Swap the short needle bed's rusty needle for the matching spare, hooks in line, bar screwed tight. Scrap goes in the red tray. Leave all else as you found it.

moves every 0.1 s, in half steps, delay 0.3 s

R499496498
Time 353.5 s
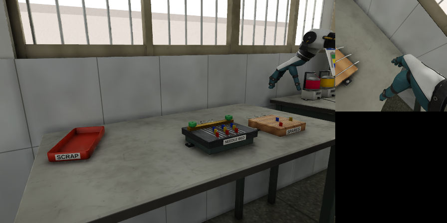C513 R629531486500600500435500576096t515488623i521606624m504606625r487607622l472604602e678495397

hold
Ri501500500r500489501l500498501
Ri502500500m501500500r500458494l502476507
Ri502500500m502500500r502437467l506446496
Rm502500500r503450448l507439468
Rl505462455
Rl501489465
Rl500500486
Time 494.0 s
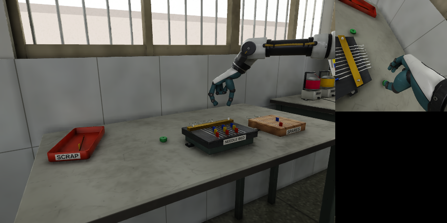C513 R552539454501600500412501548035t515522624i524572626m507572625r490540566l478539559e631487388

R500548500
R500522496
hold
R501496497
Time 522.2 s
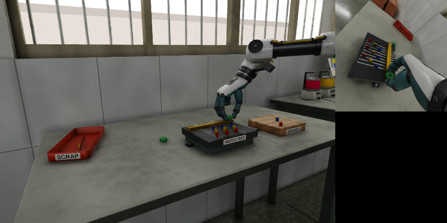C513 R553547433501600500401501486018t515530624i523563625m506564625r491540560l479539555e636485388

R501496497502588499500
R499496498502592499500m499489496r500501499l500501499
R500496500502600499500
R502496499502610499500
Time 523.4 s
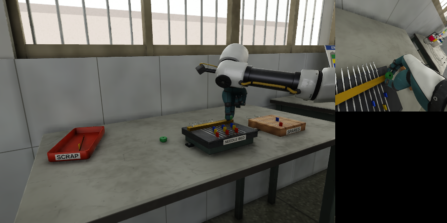C513 R553547433499600500545500589018t516529624i524563625m506563625r490543556l478542551e606511358

R501496497500522500500t500498500i500503500m500503500
R503496496500508500500t501496500i500505500m500504500
R501496497t500496500i500506500m500505500r500499502l500499501
Ri500504500r500498506l501498505
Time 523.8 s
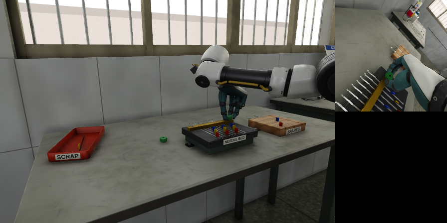C513 R553547433500600500579500562021t516527625i524564625m506564625r490543556l478542551e591508361

R499496498t499499500r500499505l501497505
R499496498500496500500r500499503l500499504
R499496498500488500500r500500502l500500503
R501498497500474500500r500500502
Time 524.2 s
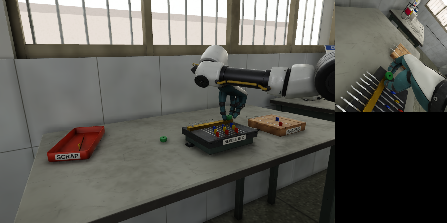C513 R553547433500600500580500560031t516523625i524569625m506569625r490541560l478541554e590508361

R501498497500450500500r500500502
R501496497500426500500r500500502l500500501
R501496497501402502500r500500502
R502496499501388502500r500500502
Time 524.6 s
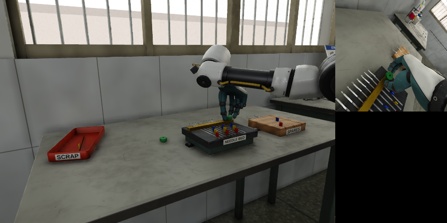C513 R553547433500600500572500570031t515523625i524570625m506569625r490541563l478540558e592509361

R501496497500382500500l501500501
R499496498500382500500r500499501
R499496498501380502500l501499501
R498496497499384503500
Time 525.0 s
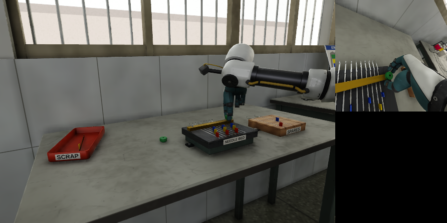C513 R553547433500600500511500599031t515523625i524570625m506569625r490541565l478540558e610511358

R498496497499394503500
R499496498498402501500
R499496498500412500500
R498496501500418500500
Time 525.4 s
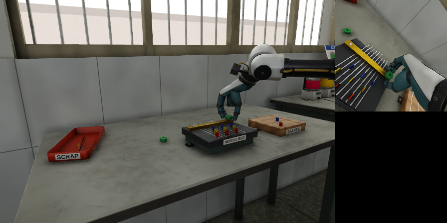C513 R553547433501600500434500576031t515523625i524570625m506569625r490540566l479539560e635501369

R498498501498420501500
R498496501498420501500
R500496500498420501500
R500496500500418500500
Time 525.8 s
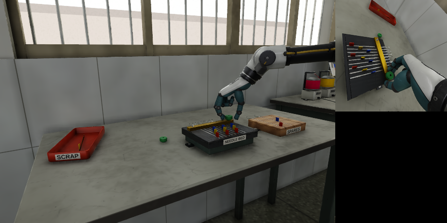C513 R553548432501600501403501524031t515523625i524570625m506569625r490540566l479539560e642488382

R497496499500410500500
R497496499500400500500
R496494497500398500500
R498496497499408498500
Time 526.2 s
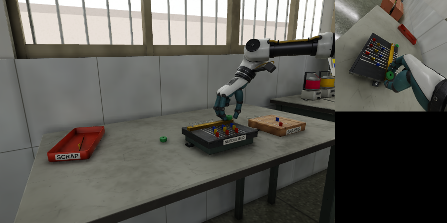C513 R553548433500600501405501468031t515523625i524570625m506569625r490540566l479539560e634485388

R500496496499428498500t500506500i500490500m500495500
R500496496499452498500
R503496496t500506500i500495500m501495500
R503496496501502497500t499500500m501495500
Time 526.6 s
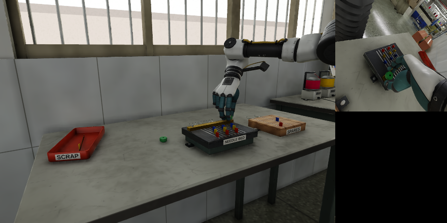C513 R553547433499600501440500420031t515523625i524570625m506569625r490540566l479539560e611489391

R503496498502530499500t499502499i499498499m501500500
R502498499502556499500t501510497i499494498m500498498r500500499l500500499
R503498498500580500500t502517495i499491497m499495497r500500497l500500497
R502496499500598500500t503521494i498488497m499491496
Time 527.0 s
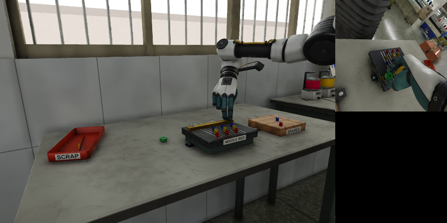C513 R553547433500600500456500410022t515527625i524563626m507564625r490540566l479539560e603489391

R502496499501604502500r500500497l501500497
R501496497501598502500r500500497l501501497
R501496497501588502500i498487496r500500497
R499496498500582500500t504518494r500500497l500500498
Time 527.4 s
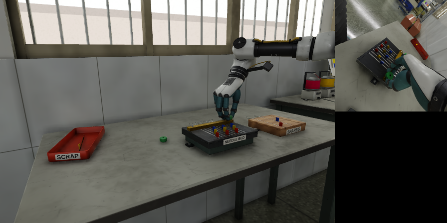C513 R553548433501600500414501450018t514530624i524563626m506563624r490540563l479539557e621488390

R499496498501580502500r500500497l500500498
R498496497501582502500
R500496496501582502500t503512497i498490497m500494498r499501498l500501498
R498496497502588499500t504514496m500493498
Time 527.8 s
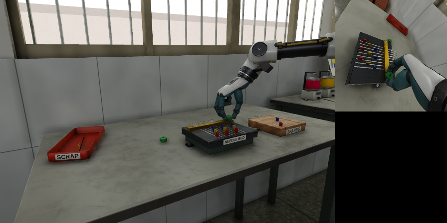C513 R553547433501600500400501501018t514530624i525562626m506564625r491540560l479540554e639485386

R499496498502592499500t504517495i497488496m499491497
R499496498502600499500t505518494r500501499l500501499
R499496498502612499500
R501496497502618499500r500502499
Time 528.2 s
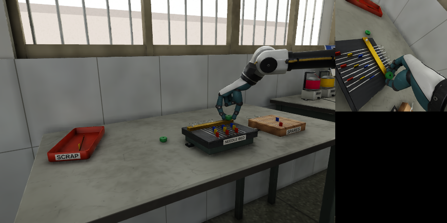C513 R553547433500600499417500556018t514530624i525562626m507564625r490540557l479541552e641493377

R501496497502620499500
R499496498499620498500
R501496497499618498500
R501496497499610498500
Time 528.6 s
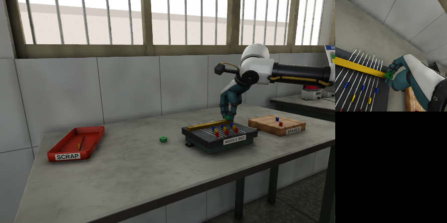C513 R553547433499600500477500597018t515530624i524563626m506563625r490542556l478541551e625508362

R503496496501592497500t508516496i498490497m500492497
R503496496499566498500t505507499i499496499m500496499
R503496494499542498500t504499500i500502500m499500500
R503496494500522500500t504497500i500505500m499502499
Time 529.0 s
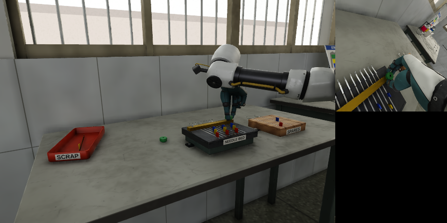C513 R552548433499600500561500580018t509530624i524561626m506564625r490542556l478542551e600511359

Rt504495500i500506500m500504499
Rt503494500i500508500m500506500r500500503l500500502
Rt503497501i499507500m501504501r500499504l500499503
Ri499503500r500497504l501498506
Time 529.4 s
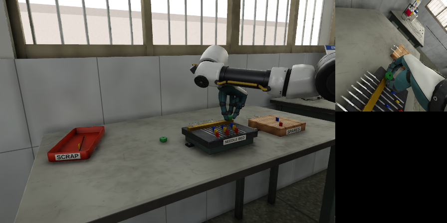C513 R553547433500600501579499561021t510528624i525563626m505565625r490542556l478542551e591508361

R500496500498496501500r500499505
R498496501498488501500r500499505l500500503
R500496500500472500500i500499500r500500504l500500502
R499498498500448500500t501500500l500500502
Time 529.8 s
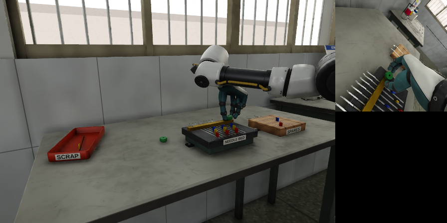C513 R553547433500600501579500561032t514523625i524571626m506570626r490541560l478540554e591508361

R501498497500424500500r500500502
R501496497501402502500r500500501
R503496496501388502500l500499501
R501496497501382502500
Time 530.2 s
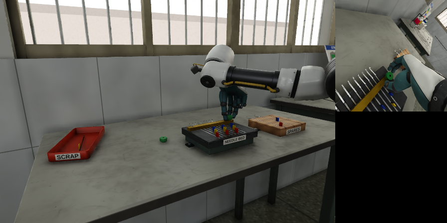C513 R553547433500600500566500575032t514523625i524570626m506570626r490540565l478540558e595509360

R501496497501380502500
R499496498501380502500
R498496497501384502500
R498496497501394502500
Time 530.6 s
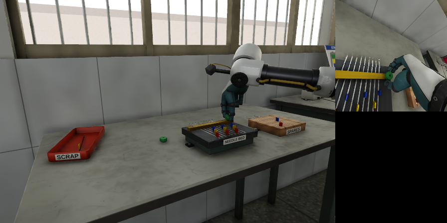C513 R553547433500600500488500599031t515523625i524570626m506570626r490540566l478539560e617510360

R499496498498404501500
R497496499498412501500
R498496501498418501500
R498496501498420501500
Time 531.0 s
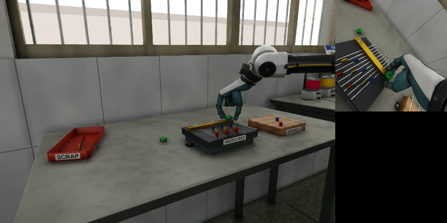C513 R553548433500600501427500569031t515523625i524570626m506570626r490540566l478539560e639497373

R498496501498420501500
R499496498498418501500
R499496498500416500500
R499496498500408500500
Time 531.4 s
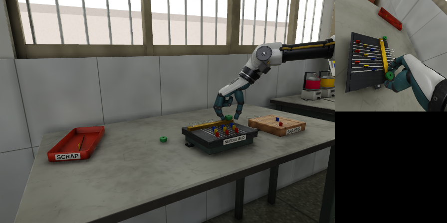C513 R553548433501600500401501516031t515523625i524570626m506570626r490540566l478539560e641486384

R497496499500400500500
R497494499500398500500
R498496497500408500500t500503500i500498500m500498500
R500496496500428500500t500506500i500494500m500494500
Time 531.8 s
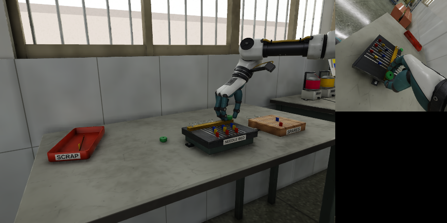C513 R553548433500600500413501451031t515523625i524570626m506570626r490540566l478539560e629487389

R500496496499454498500t500506500i500493500m500493500
R503496496501482497500t500506500i500494500m500494500
R503496496501506497500t500500499i500494499m500494499
R503496498502534499500t500508498i499496499m500497499
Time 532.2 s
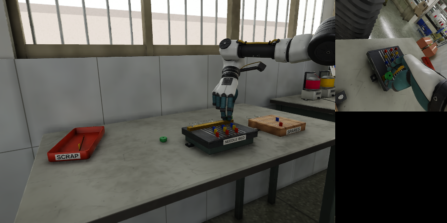C513 R553547433499600500454499411024t515527625i524566626m506566626r490540566l478539560e606489391

R502496499502560499500t502520494i498492497m499493496r500500497l501501498
R503496501500582500500t503530489i498488495m499488494
R502496499500598500500t505530489i498487495m499486493r500500497l501501497
R501494497501604502500t507528489i497486495m499485493r500500497
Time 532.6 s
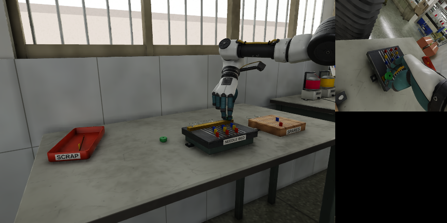C513 R553547433500600500445500416020t514527625i524563626m507563626r490540566l478539560e605489391

R499494498501596502500t511527490m499484493r500500497l500500498
R498494501501588502500t515526490i497489496m499482492r500500497l500500498
R497494504502584499500t518526490r500500497l500500498
R497494504503582501500t520527490l500501498
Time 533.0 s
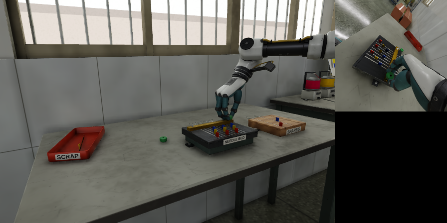C513 R553548432501600500406500466015t505532623i524560624m506565626r490540562l479540556e628487389

R498494505503582501500t521527490r500501497l500501498
R500494504503586501500t523527490l500501498
R500494504502590499500
R502494503503596498500t525527489i497490496m498481491r500501499l500501498
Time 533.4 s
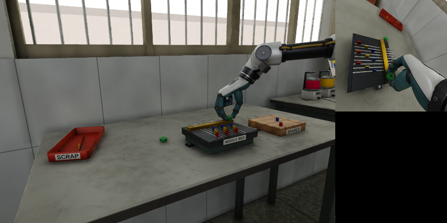C513 R553548432500600499402500522014t504532623i524558624m507565626r490540559l479540554e641486385

R501494502502606499500
R502494499501614497500i496487495r499501499
R502492499501620497500
R502492499503616496500t517524492i496488496m499483494r499502499
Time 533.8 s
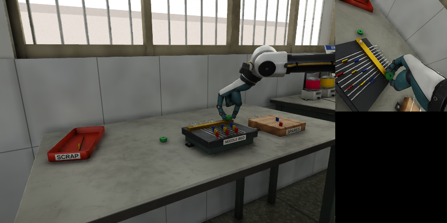C513 R553548433499600499433500574011t502535622i526559624m506563625r490541557l478542551e639496374

R506492499503598496500
R509494500501578497500t519522493i496492497r500501500
R508494498498568497500t521516496m500484493
R507494496498564497500t520513498i497494498m499485494
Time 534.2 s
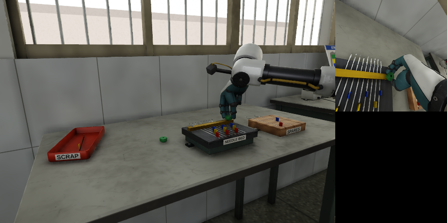C513 R552547433499600500503500600007t497538620i526556624m506564626r490543556l478542551e619510360

R508494493498562497500t521508501i498496499m499487495
R510496492498558497500t521504503i499499500m498488496
R511498491498554497500t521498504i499501500m499489496
R511500491498548497500t520494506i499503501m498489496
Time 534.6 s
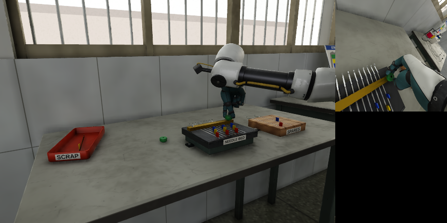C513 R551547434498600500546501589001t494543618i524553624m507564627r490543556l478542551e603511358

R510500490499540498500t520492506m498490496r500499501l501499501
R509500488499530498500t520491507i500505502r500499503l501499502
R503504489497516499500t518492505i499503501m499494498r500499504l501499503
Rr500499504l500499503
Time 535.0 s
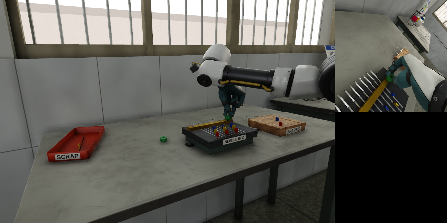C513 R552546434500600501573500568000t496546618i524553624m507564628r490543556l478542551e593509361

Rt513496502r500499503l500499503
Rr500499503l500499503
Ri500501500
R500506496t508497502i500503501m500498499r500500502
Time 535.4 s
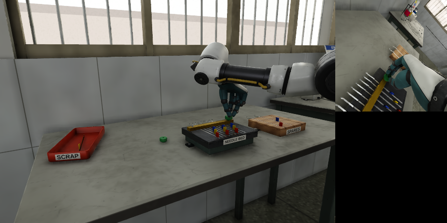C513 R553545433500600502580499560006t506537623i524556625m506561627r490541560l478540554e590508362

R500496496t508493502i500508501m500503499r500500502l501500502
R500480496t507488502i500512501m500508499r500500502
R498466497498498501500t503495500i500506500m500503499r500500502
R476460493500476500500t501491500i500509500m500508500l500500501
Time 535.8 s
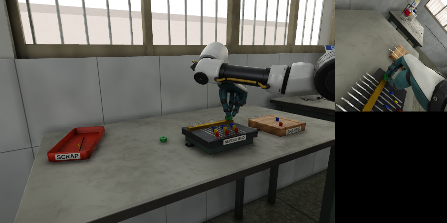C513 R553545433500600501580499560008t510536623i524557625m506561626r490541563l478539557e590508362

R442468487500444500500
R418482480500420500500
R408490478500412500500
R407496477500408500500
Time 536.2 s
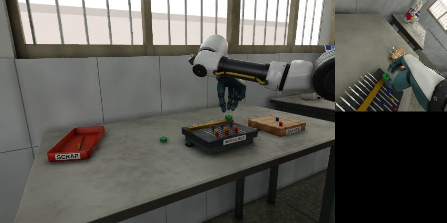C513 R550539432500600500573500568028t515525624i524569625m506569626r490541565l479539559e590507362

R405498477501408502500
R405498477501406502500
R403498478501406502500
R401496479501406502500
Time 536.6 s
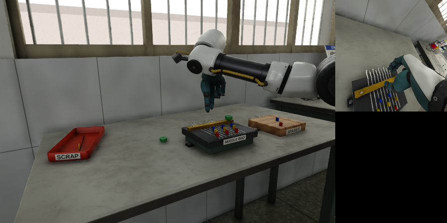C513 R531538428501600499520500598035t515522624i524572626m506572626r490541565l478539559e586509355

R403496478499406503500
R402500477499406503500
R405506477499406503500
R423532481499426503500
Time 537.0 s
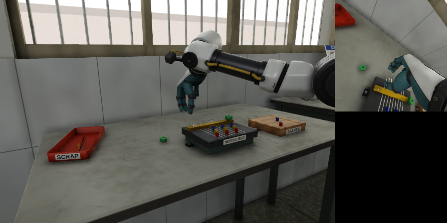C513 R514538425501600500464500593035t515522624i524572626m506572626r490541565l479539559e583509352

R452564488499452503500
R480574493501478502500
R495560496501492502500
R501534497
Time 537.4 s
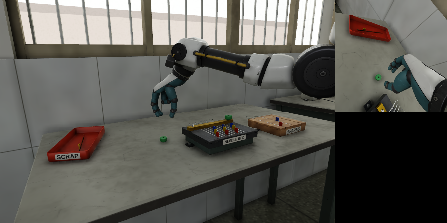C513 R495542420501600500415501553035t515522624i524572626m506572626r490541565l479539559e576505357

hold
hold
hold
R502510495
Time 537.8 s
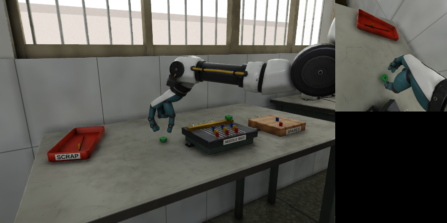C513 R493553420500600500412500547035t515522624i524572626m506572626r490541565l479539559e575504357

R503522494
R503528494
R502522495
R502520495
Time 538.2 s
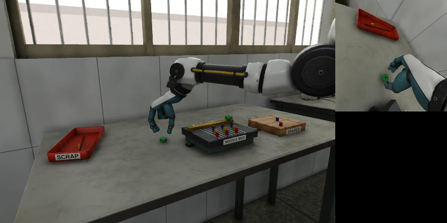C513 R493555419500600500412500548035t515522624i524572626m506572626r490541565l479539559e575504357

R501518497
hold
hold
R501496497
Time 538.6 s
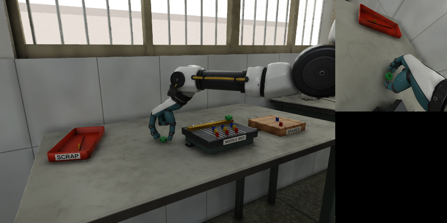C513 R494560419500600500412500548035t515522624i524572626m506572626r490541565l479539559e575505356

Rt500512500i500488500m500488500
Rt500505499i500497499m500497499
Rt500504500i500496500m500496500
Rt500502499i500498499m500497499
Rt501509498i499493499m500493498r500500499l500500499
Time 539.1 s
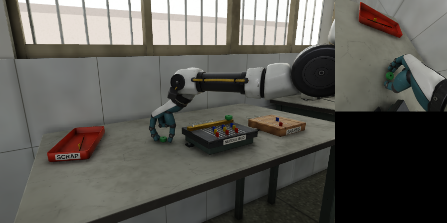C513 R494562419500600500412500548031t515524625i524570626m506569626r490541565l479539559e575504356

Rt501515496i499491498m500491497r500500497l501500497
Rt501517495i499492498m499491496
Rt501513496i499495498m499493497r500500497
Rt500510497i499496499m500494498r500500497l501500498
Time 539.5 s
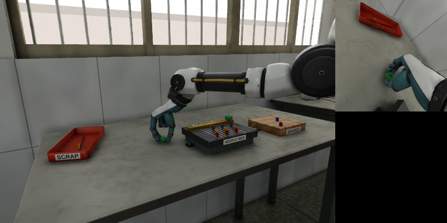C513 R494562419500600500412500548020t515529624i524563625m506565625r490541565l478539559e575504356

Rl500500498
Rr500500497l500500498
R501494497l500500498
R501476497r500501497l500501498
